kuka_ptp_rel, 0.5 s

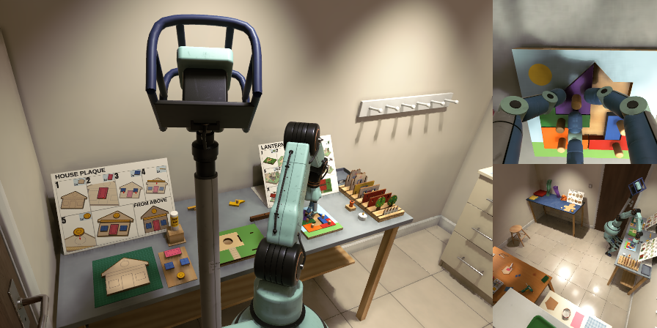R joints 40 27 98 11 47 64, 373 -323 34, 0 2 -100, -37 -93 -2, 25, tips 0 -21 147, 18 10 147, -17 10 147. Torso joints 155. Base. Camera -640 329 893, 83 -29 -47, -30 -95 6

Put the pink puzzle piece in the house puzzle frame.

PTP_REL {A1 -1.06, A2 -5.88, A3 4.58, A4 -1.08, A5 1.07, A6 2.72}
GRIP(25.3)
